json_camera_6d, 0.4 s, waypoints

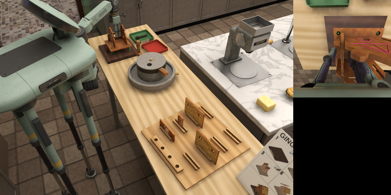R -223 -485 1853, 5 72 69, 40 62 -67, 33. Base. Camera 1045, -5 -72 -69
{"arm": {"position": [-0.223, -0.485, 1.853], "rotation": [0.914, -0.309, 0.262, 0.402, 0.620, -0.674], "gripper": 0.033}, "base": [0.000, 0.000, 0.000]}

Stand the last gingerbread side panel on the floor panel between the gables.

{"arm": {"position": [-0.223, -0.508, 1.824], "rotation": [0.916, -0.312, 0.250, 0.397, 0.624, -0.674], "gripper": 0.033}, "base": [0.000, 0.001, 0.000]}
